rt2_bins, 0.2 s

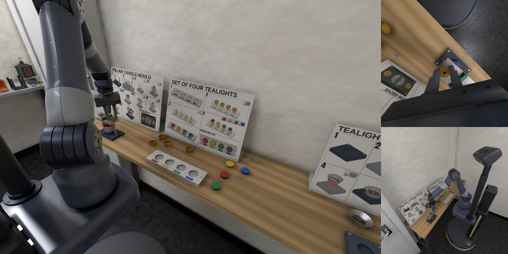R 365 306 118, 0 0 -100, -86 50 0, 26. Base. Camera -91 -452 535, 73 46 -51, 54 -84 1

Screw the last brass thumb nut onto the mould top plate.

0 128 128 128 128 127 37 254 128 128 128
